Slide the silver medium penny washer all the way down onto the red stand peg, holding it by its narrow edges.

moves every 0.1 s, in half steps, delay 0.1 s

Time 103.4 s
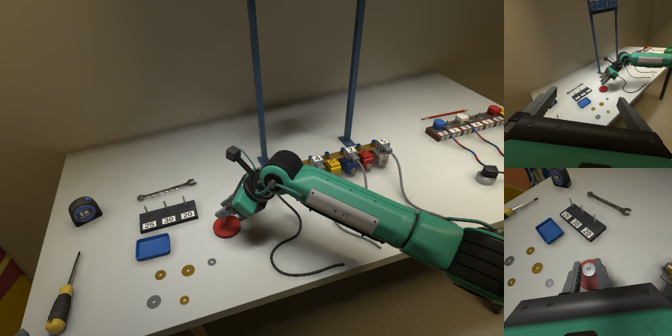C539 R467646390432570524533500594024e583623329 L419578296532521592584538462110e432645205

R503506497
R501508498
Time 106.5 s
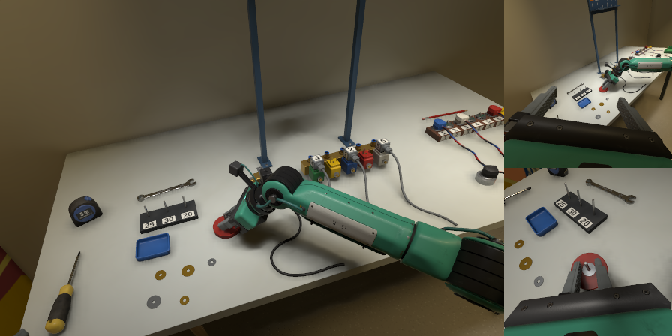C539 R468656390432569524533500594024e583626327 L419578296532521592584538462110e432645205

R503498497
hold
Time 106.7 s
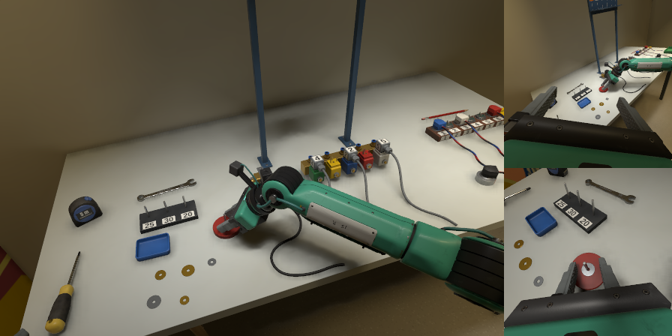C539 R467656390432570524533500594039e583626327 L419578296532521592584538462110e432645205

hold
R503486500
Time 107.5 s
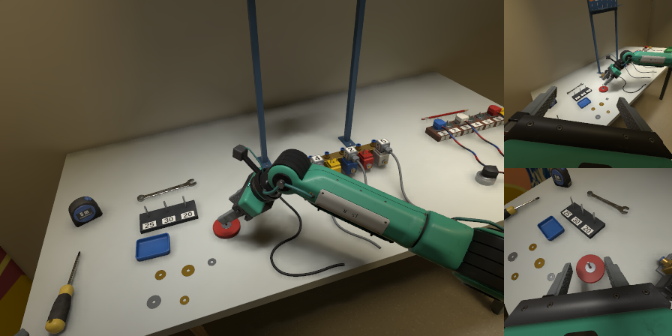C539 R472642388432569524533500594069e589624330 L419578296533521592584538462110e432645205

R538448485
R523470491
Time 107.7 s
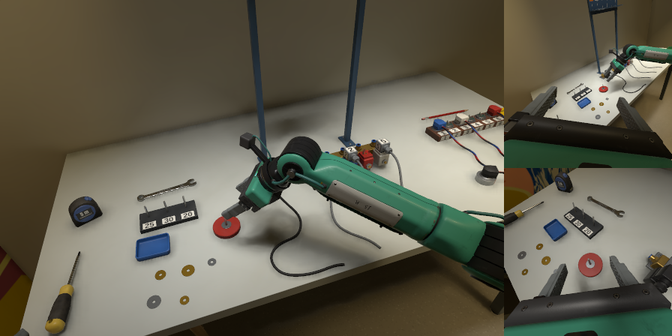C539 R477635387432569524533500594077e593623332 L419578296533521592584538462110e432645205

R509486495
hold
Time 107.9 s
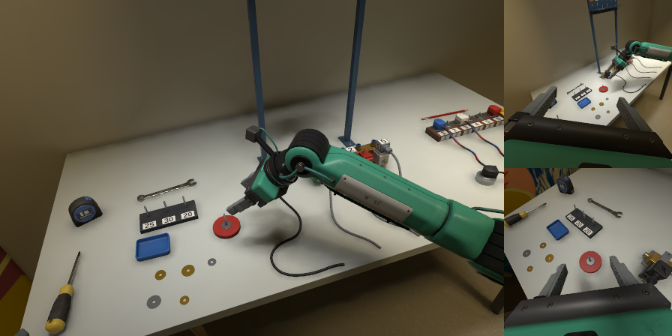C539 R479631386432570524533500594077e595623333 L419578296533521592584538462110e432645205

hold
hold
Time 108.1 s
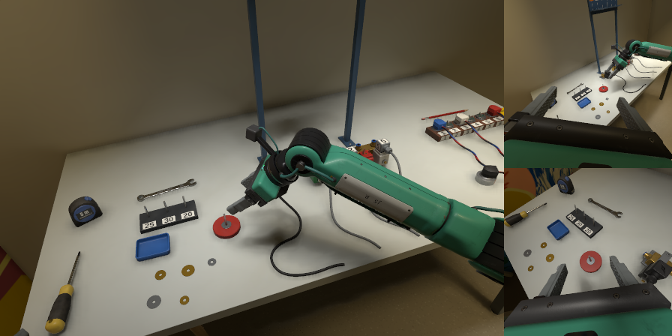C539 R479631385432570524533500594077e595623333 L419578296533521592584538462110e432645205

hold
hold
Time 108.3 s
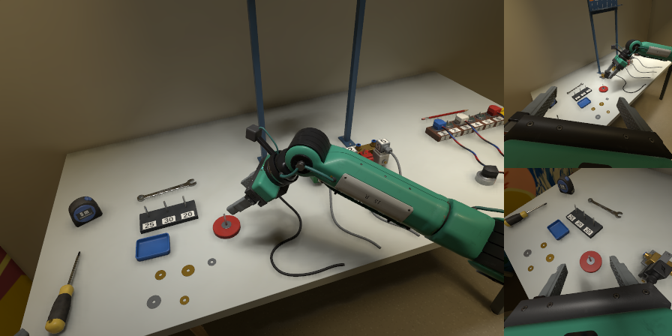C539 R479631385432570524533500594077e595623333 L419578296533521592584538462110e432645205

hold
hold
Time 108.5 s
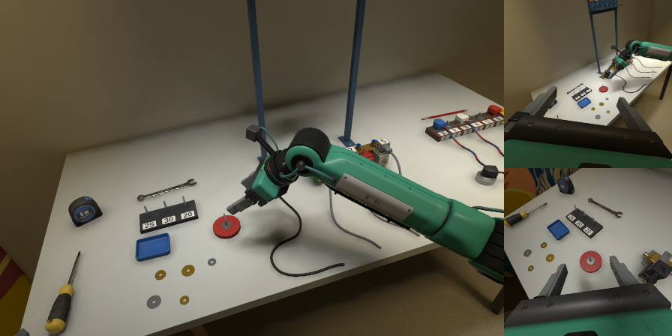C539 R479631385432570524533500594077e595623333 L419578296533521592584538462110e432645205

hold
hold
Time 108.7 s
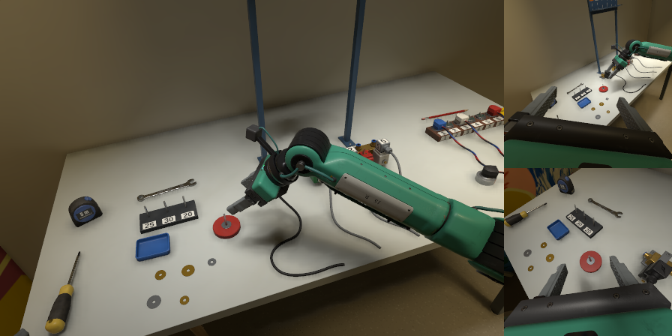C539 R479631385432570524533500594077e595623333 L419578296533521592584538462110e432645205

done
